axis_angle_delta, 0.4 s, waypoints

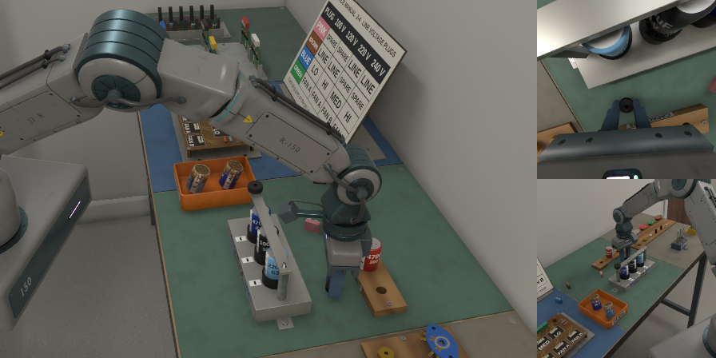R 663 22 867, -1 0 -100, -15 99 0, 23. Base. Camera 620 -697 1592, -8 80 -59, 99 14 4

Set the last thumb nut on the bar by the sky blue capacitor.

position: 0.0 0.0 1.4; rotation: 0.00 0.00 1.00 8.0; gripper: 1.4
base: 0.0 0.0 0.0
